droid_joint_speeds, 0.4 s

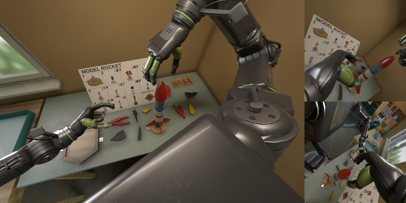R joints 66 69 -28 126 126 -93 -24, 284 -219 423, 0 1 -100, 2 100 1, 67, tips 15 6 125, 23 87 126, 7 88 126, -10 40 66, -21 39 60. L joints 75 52 -110 121 56 12 90, 343 -17 270, -40 -89 -21, -91 41 0, 64, tips 15 -7 125, 24 -86 126, 6 -86 125, -10 -41 66, -22 -39 60. Torso joints 477. Base. Camera 81 -40 673, 46 -31 -83, -56 -83 0

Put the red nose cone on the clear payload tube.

[-0.03, 0.21, 0.06, -0.47, -0.16, -0.13, -0.13, 0.31, 0.000, 0.000, 0.000, 0.000, 0.000, 0.000, 0.000, 0.000, 0.000, 0.000, 0.000, 0.000, 0.000, 0.000, 0.000, 0.00, 0.00, 0.00, 0.00, 0.00, 0.00, 0.00, 0.33, 0.000, 0.000, 0.000, 0.000, 0.000, 0.000, 0.000, 0.000, 0.000, 0.000, 0.000, 0.000, 0.000, 0.000, 0.000, 0.000, 0.000, 0.000, 0.000]
